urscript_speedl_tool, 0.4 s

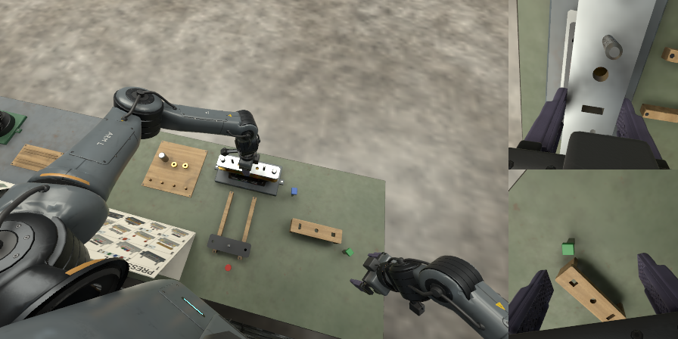R 355 727 -65, 0 100 0, -69 0 -72, 94. L -26 826 336, 0 100 0, -24 0 -97, 56. Base. Camera 939, 0 93 36, 100 0 0

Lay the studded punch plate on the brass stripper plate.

speedl(in_tool([0.000, 0.000, 0.000, 0.00, 0.00, 0.00]), a=5) # right
rq_move(0) # right
speedl(in_tool([0.001, 0.001, 0.000, 0.00, 0.00, 0.00]), a=5) # left
rq_move(63) # left
set_base([0.000, 0.000, 0.000])
